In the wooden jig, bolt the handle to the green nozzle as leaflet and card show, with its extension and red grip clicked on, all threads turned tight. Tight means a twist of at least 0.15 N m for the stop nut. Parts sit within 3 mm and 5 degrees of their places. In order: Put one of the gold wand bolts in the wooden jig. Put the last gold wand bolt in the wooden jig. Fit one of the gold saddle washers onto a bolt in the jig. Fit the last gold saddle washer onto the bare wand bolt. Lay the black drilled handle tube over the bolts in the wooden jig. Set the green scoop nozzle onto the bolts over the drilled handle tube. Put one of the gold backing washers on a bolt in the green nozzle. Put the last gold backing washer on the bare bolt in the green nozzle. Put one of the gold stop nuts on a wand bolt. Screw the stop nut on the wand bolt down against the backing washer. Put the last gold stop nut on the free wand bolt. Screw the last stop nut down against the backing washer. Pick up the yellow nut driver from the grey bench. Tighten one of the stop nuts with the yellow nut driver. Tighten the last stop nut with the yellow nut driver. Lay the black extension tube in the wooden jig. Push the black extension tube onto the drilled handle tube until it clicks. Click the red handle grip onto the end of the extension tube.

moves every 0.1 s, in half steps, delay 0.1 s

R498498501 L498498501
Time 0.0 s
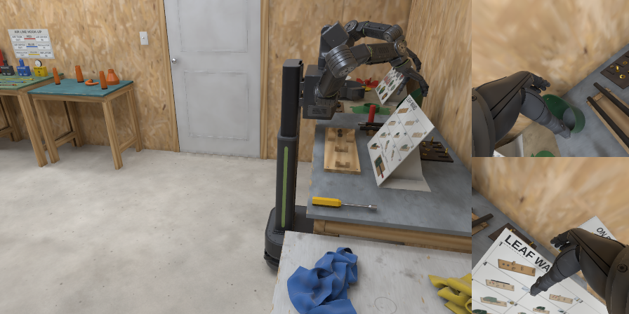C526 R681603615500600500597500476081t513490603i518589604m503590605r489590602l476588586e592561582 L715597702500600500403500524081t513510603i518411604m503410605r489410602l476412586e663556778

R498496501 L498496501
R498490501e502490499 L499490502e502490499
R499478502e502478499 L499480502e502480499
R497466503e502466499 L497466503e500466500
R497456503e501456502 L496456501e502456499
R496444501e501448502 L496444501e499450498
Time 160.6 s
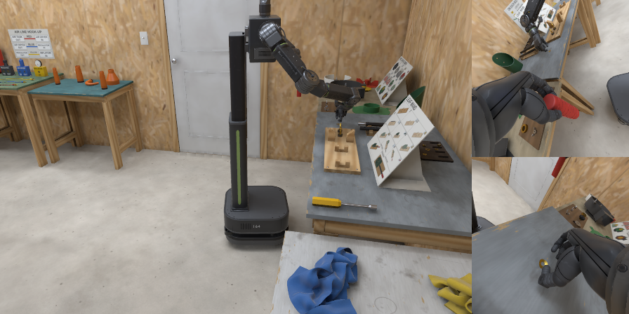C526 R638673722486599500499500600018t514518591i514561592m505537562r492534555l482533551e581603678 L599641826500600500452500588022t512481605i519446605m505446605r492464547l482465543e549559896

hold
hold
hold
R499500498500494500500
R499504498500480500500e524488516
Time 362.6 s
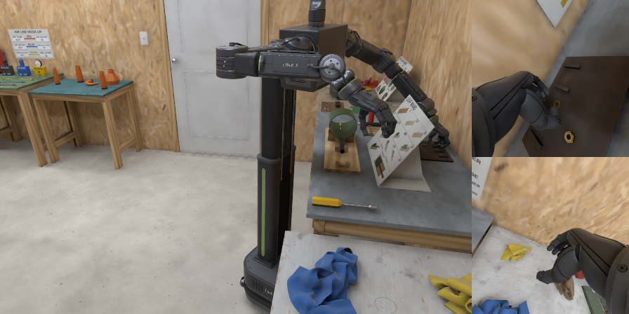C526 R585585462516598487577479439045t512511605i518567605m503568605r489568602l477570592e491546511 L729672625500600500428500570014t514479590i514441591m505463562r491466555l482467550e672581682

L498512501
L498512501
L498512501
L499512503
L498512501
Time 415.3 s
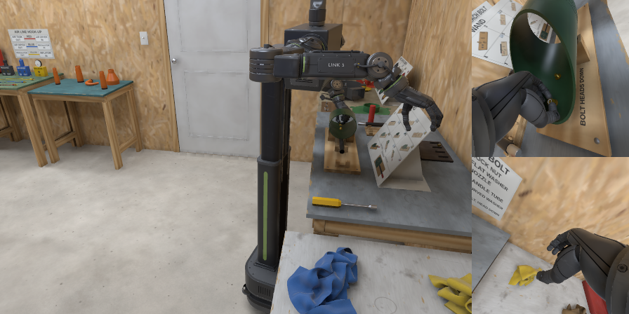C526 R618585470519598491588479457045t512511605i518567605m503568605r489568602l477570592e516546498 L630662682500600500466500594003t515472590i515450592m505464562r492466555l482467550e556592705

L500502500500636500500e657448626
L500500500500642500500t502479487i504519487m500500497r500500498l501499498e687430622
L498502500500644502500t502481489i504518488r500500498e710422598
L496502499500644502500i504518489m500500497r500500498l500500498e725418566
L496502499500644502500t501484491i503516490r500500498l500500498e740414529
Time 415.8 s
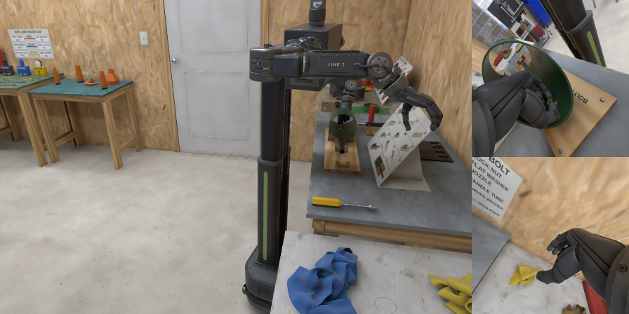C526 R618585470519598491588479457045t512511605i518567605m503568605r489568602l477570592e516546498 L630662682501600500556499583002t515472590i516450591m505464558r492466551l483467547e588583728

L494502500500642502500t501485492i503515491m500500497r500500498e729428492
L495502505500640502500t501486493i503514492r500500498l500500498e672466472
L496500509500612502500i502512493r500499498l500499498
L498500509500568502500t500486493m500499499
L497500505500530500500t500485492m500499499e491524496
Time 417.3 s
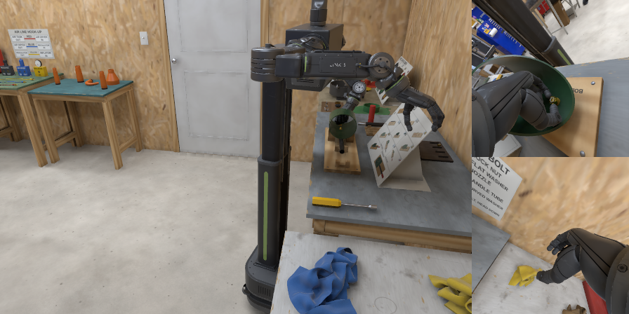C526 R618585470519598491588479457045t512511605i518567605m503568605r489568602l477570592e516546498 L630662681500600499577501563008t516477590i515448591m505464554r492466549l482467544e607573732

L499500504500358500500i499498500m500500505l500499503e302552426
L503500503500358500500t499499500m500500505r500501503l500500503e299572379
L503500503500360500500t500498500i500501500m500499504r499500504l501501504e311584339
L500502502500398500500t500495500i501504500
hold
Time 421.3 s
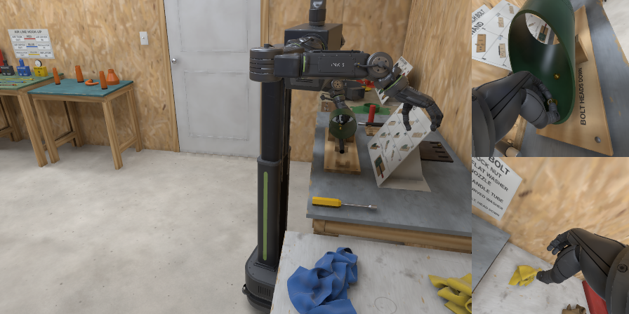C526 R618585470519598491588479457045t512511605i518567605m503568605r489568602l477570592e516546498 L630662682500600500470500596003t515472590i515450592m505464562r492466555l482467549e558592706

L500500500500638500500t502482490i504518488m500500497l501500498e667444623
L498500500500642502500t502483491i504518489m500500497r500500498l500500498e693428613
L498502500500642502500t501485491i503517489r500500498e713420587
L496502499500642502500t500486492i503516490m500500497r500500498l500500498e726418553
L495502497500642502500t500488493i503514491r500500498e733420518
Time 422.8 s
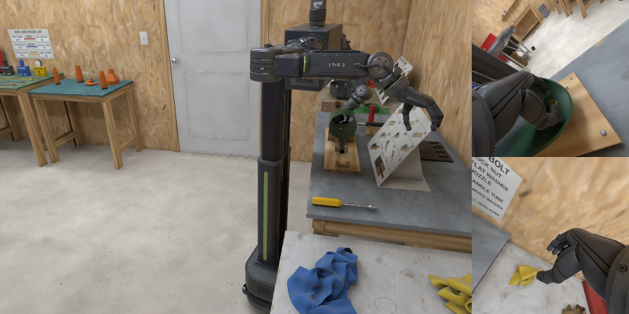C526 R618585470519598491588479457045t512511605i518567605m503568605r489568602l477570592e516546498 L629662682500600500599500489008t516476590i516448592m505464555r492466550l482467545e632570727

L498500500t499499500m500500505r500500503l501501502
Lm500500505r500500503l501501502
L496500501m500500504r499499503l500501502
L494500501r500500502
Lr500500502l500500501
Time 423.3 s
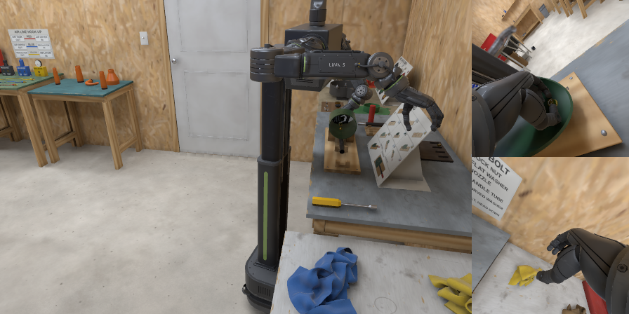C526 R618585470519598491588479457045t512511605i518567605m503568605r489568602l477570592e516546498 L629663682500600500599500489008t515476590i515447592m505464561r492466553l483468547e632570727

L496500501i499499500l500500501
hold
hold
Ll500499501
L498500500t499499501e490510500
Le478516503
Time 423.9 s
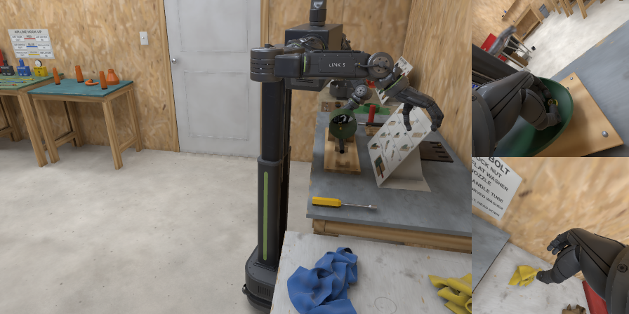C526 R618585470519598491588479457045t512511605i518567605m503568605r489568602l477570592e516546498 L629662682500600500599500489008t515476590i515446592m505464562r492466555l482468549e632570727

L500500500500480500500e471508509
L500500502500438500500e484474512
L502500500500400500500e472460519
L506500499500378500500e398494530
L506498500500370498500t500500499e312546522
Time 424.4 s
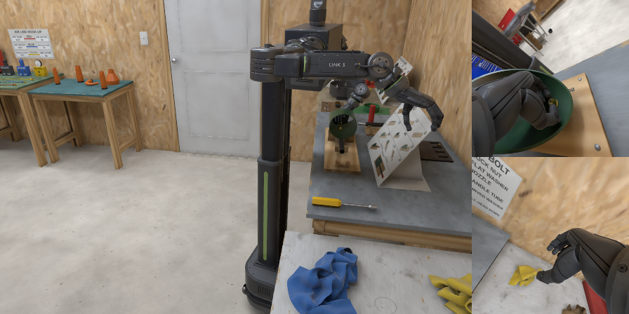C526 R618585470519598491588479457045t512511605i518567605m503568605r489568602l477570592e516546498 L629663681500600500596500527008t514475591i515446592m505464562r492466555l482467550e628568729

L504498507501364498500e256580497
L499498511502362500500e260580465
L498500507500360500500t501500500e290562441
L499498502500360500500e307556414
L502498501500360498500e307570369
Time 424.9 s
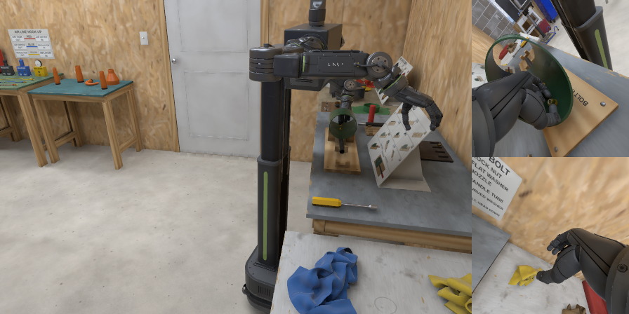C526 R618585470519598491588479457045t512511605i518567605m503568605r489568602l477570592e516546498 L630662682500600500529500596008t514475590i514446592m505464562r492466555l482467550e585580728

L502500501500374498500t500497500i501504500e335574350
L500500500500418500500t500496500i501505500
L500500498500466500500i501505500
L502502500500498500500e491514480
L502502501500522500500t500502500i500502499e512514499
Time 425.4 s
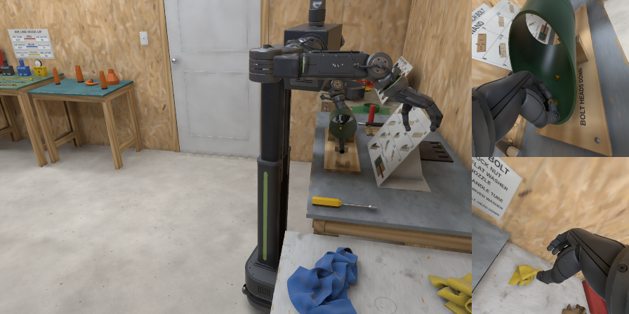C526 R617585469519598491588479457045t512511605i518567605m503568605r489568602l477570592e516546498 L630662682500600500465500594003t515472591i515450592m505464562r492466555l482467550e557591706

L502502501500562500500t501491495i502511494m500500499r500500499l500500499
L500502500500602500500t502484490i503517488m500500497r500500497l501500498e595486583
L500502500500628500500t502484491i503515490e643456619
L500502500500636500500t503482490i503517490m500500497l501500498e679432624
L500502500500640502500t503483491m500500497r500500498l500500498e701422604
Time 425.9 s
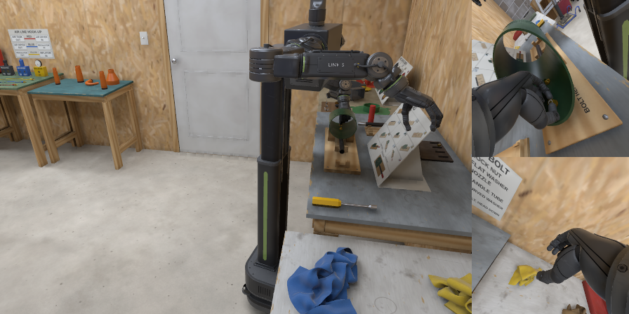C526 R618585470519598491588479457045t512511605i518567605m503568605r489568602l477570592e516546498 L630662682501600500523499597002t514472590i516451591m505464559r492466553l483467548e569590716

L498502500500640502500t502484491i503515491r500500498e714422572
L498502499500640502500t502485492i503514492m500500497r500500498l500500498e728420538
L496502499499640502500t502487493i503512493r500500498e736420503
L495502503500638502500t502488494i502511494m500500498r500500498l500499498e695448478
L496500509500624502500i502510495m500499498r500500498e622488470
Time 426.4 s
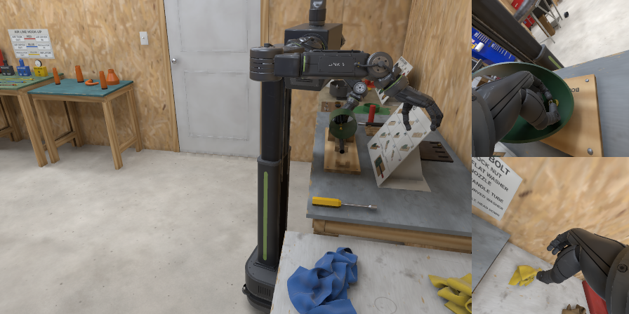C526 R618585470519598491588479457045t512511605i518567605m503568605r489568602l477570592e516546498 L629662681501600500596499529003t516474590i515452591m505464555r492466550l482467545e615573731

L498500509500584502500r499499498e547516480
L497500505500544500500t500486493l500499499e498528492
L497500505500514500500t500490495i501507496e479524499
L499502502500496500500t500497499i501502499r501501500
L500502502500478500500t500501500i501500500r501501501l500501501e505486503
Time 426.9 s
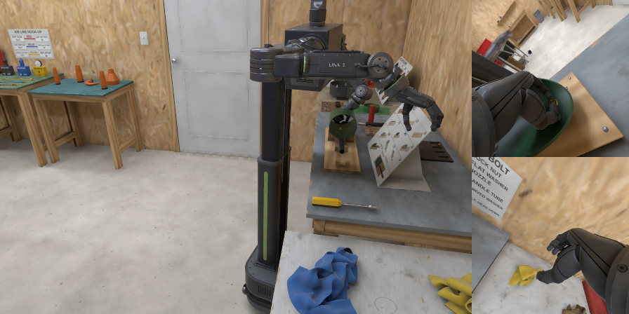C526 R618585470519598491588479457045t512511605i518567605m503568605r489568602l477570592e516546498 L629662682500600500598500483003t515473591i515452592m505463553r491466548l482465543e628574728

L500502500500450500500t500502500i500499500
L500500500500422500500t501503500i500498500e521436509
L499500496498400500500t500503500i499497500e468460520
L501500498498384500500t501503500e371514530
L503500503500372500500t500501500i500496500m500501503r500500501l500500501e288566520
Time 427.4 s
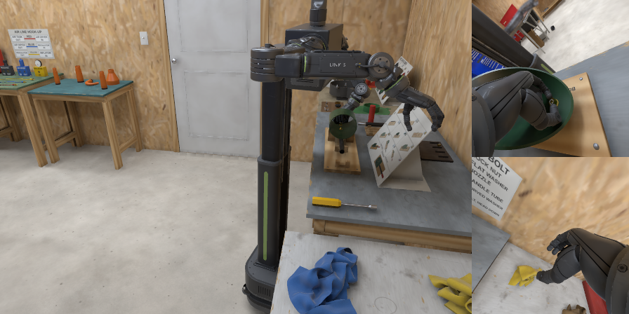C526 R619585470519598491588479457045t512511605i518567605m503568605r489568602l477570592e516546498 L629662681500600500595500530008t515477590i516449592m505463553r492467549l482466544e628567729

L500498510502364500500t500499500i500497500m500500505r499500503l501501502e257582493
L498498509502358500500t499498500m500500505l501502502e273570464
L499500504500358500500i499499500m500500505l501501502e298550443
L501500504500358500500m500500504r500499503e302558407
L503500503500358498500l500500502e301580354
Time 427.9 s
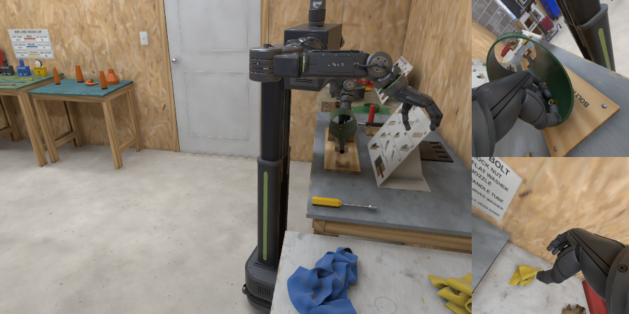C526 R618585470519598491588479457045t512511605i518567605m503568605r489568602l477570592e516546498 L630662682500600500526500597009t515476590i515446592m505463560r492467552l482468547e584580728

L501500504500376500500t500496500i501505500m500500502r500500503l500499503e336576345
L498500500500422500500t500495500i501505500r500500502
L498502499500468500500i501505500
L502502500500498500500i499500500
L502502501500524500500t500500499i500503499e517506510
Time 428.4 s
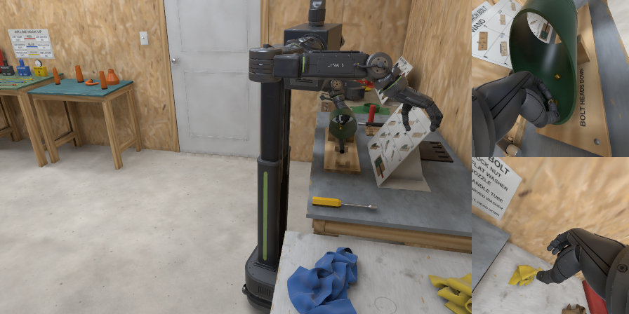C526 R617585469519598491588479457045t512511605i518567605m503568605r489568602l477570592e516546498 L630662682500600500462500593003t515472591i515450592m505463562r492466555l482467550e556592705

L502502501500566500500t501490494i502512493m500500498r500500498l500500498
L500502500500606500500t502482488i504519486m500500497
L500502500500632500500t502481488i504519487r500500497e644460617
L500502500500640500500t502481489i504518488m500500497l501500498e679436622
L498502500500642502500t502483490i503517489r500500498e704422606
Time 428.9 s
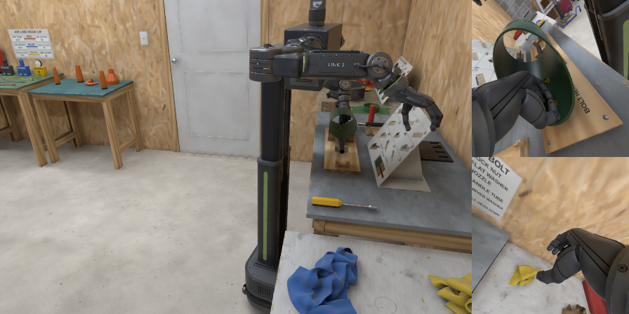C526 R618585470519598491588479457045t512511605i518567605m503568605r489568602l477570592e516546498 L630662682501600500523499597003t515472590i516451591m506463560r492466553l482467548e569590716

L498502500500642502500t502484491i503516490m500500497r500500498l501500498e718418573
L498502499500642502500t502486492i503514491r500500498l500500498e734416539
L496502499499642502500t501487493i502513492m500500497r500500498e739420500
L495502503500640502500t501487494i503512493r500500498l500500498e688456476
L496500509500624502500m500500498r500500498e614492470
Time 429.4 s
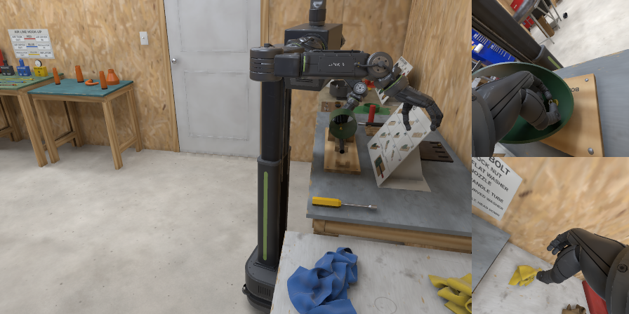C526 R618585470519598491588479457045t512511605i518567605m503568605r489568602l477570592e516546498 L629663681501600500596499528003t516474590i516452591m506463556r492466550l482467545e616573731

L498500509502582500500t500485493i502512494m500500498r500499498l500499498e541518482
L497500505500540500500e498526492
L497500505500510500500t500490495i501508496e482520500
L499502502500494500500t501498499i500503499m500500501r500501501l500501501e488506503
L499502502500476500500t501501500i500500499r500501501l500501501e505484503
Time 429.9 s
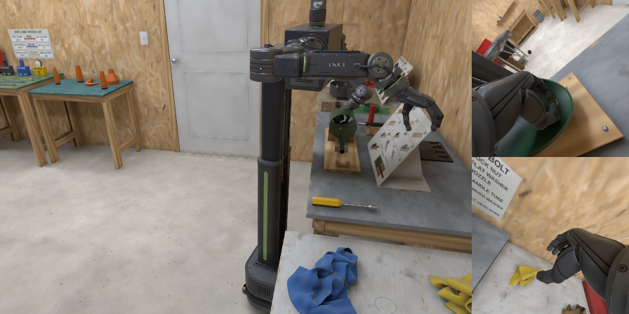C526 R618585470519598491588479457045t512511605i518567605m503568605r489568602l477570592e516546498 L629662682501600500599499483003t515473590i515452592m506463553r492466548l482466543e628574727

L500502500500448500500t501502500i500499499
L500500500500422500500t500503500i499497500e518440508
L501500496498404500500t500503500i499497500e476458518
L501500498498390500500e387510528
L502500501498380500500t500500501i500497500m500500503r500500502l500500501e302562523
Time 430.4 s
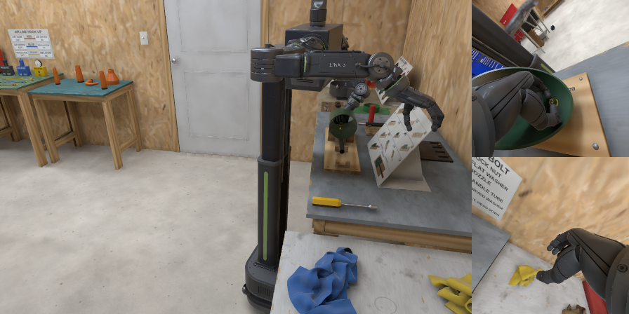C526 R618585470519598491588479457045t512511605i518567605m503568605r489568602l477570592e516546498 L630663681500600500596500529008t515477590i515449591m506463554r492467549l482467544e629566729

L500498508500370500500t500499500m500500505r500500503l500500503e262582497
L498500509502364500500m500500505e272572470
L498500507502360500500t499499500m500500505e297552447
L501500504500360500500i499499501r500500502l500500501e302556415
L503500503500358498500l500500501e299580363
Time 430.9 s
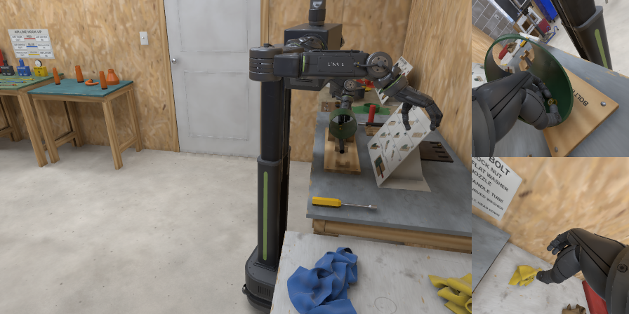C526 R618585470519598491588479457045t512511605i518567605m503568605r489568602l477570592e516546498 L630662682500600500529500596008t515476590i515447591m506463561r492467552l482467547e586579728

L500500502500370498500t500497500i500503501r500500503l501500503e324582340
L498500500500412500500t500495500i501505500
L498500499500460500500i501505500
L502502500500494500500i500501500
L504504501500518500500t500502500i500501500e511508503
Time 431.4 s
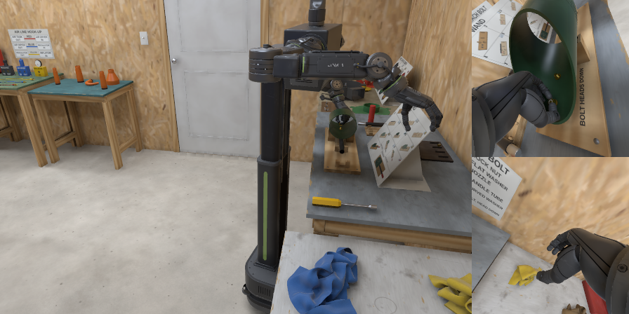C526 R617585469519598491588479457045t512511605i518567605m503568605r489568602l477570592e516546498 L630662682500600500462500593003t514472591i515450592m506463562r492467555l482467550e556591706

L502504500500558500500t501499498i501505497l500500499e546508534
L500502498500600500500t501498498i501506497m500500499r500499499
L500500498500628500500i501505498m500500498l500500498e637466612
L500500500500640500500t500495498r499500498e676436625
L499500502500642502500t500494497i501505498m500500498r499500498e701420613
